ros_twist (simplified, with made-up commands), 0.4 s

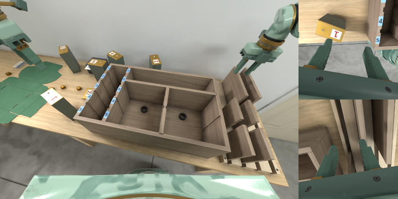R 548 -436 215, 0 3 -100, -19 -98 -3, 40. L 453 377 329, 0 -1 -100, -47 -88 1, 58. Base. Head 0 54. Camera 151 0 547, 58 0 -81, 0 -100 0

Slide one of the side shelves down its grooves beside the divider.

right_twist: {linear: {x: 0.023, y: -0.063, z: -0.001}, angular: {x: -0.01, y: -0.01, z: -0.05}}
right_gripper: {position: 0.040}
left_twist: {linear: {x: 0.000, y: 0.000, z: 0.000}, angular: {x: 0.00, y: 0.00, z: 0.00}}
left_gripper: {position: 0.058}
cmd_vel: {linear: {x: 0.000, y: 0.000}, angular: {z: 0.000}}
head: {pan: 0.00, tilt: 0.00}
